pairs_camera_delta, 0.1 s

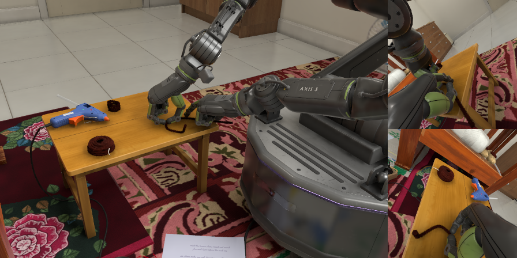R -77 -11 921, -3 85 52, -98 8 -18, 0, tips 18 35 107, 19 51 108, 7 44 63, -10 43 56, -22 42 51. L 27 -1 924, -33 72 61, 83 53 -17, 0, tips 33 -78 95, 29 -110 121, 5 -40 64, -10 -37 59, -22 -37 55. Camera 711, 2 -85 -52

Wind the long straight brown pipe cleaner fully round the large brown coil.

R: position x=-12 y=+0 z=+0 rotation rx=-0.4 ry=+18.5 rz=+11.3 grip=+1 thumb thumb_x=+0 thumb_y=+8 thumb_z=-4 index index_x=+2 index_y=-8 index_z=-4 middle middle_x=+0 middle_y=+0 middle_z=+0 ring ring_x=+0 ring_y=+0 ring_z=+0 little little_x=+0 little_y=+0 little_z=+0 | L: position x=+0 y=+1 z=+0 rotation rx=-0.1 ry=+0.0 rz=+0.0 thumb thumb_x=+0 thumb_y=+1 thumb_z=+1 index index_x=+0 index_y=+0 index_z=+0 middle middle_x=+0 middle_y=+0 middle_z=+0 ring ring_x=+0 ring_y=+0 ring_z=+0 little little_x=+0 little_y=+0 little_z=+0
